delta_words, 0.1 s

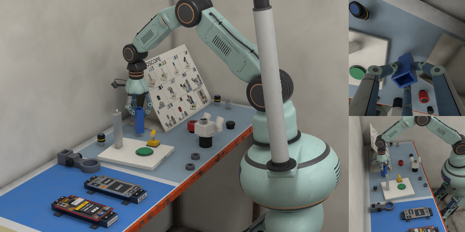R -157 820 2117, 0 100 0, 64 0 77, 29, tips 0 -21 147, 17 10 146, -22 14 147. Base. Camera 1683, 0 37 93, 100 1 0

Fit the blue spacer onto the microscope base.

R left 10 up 44 near 8 tipnear 1 cw 7 close 15t500513495i488493494m515489492 B500500500
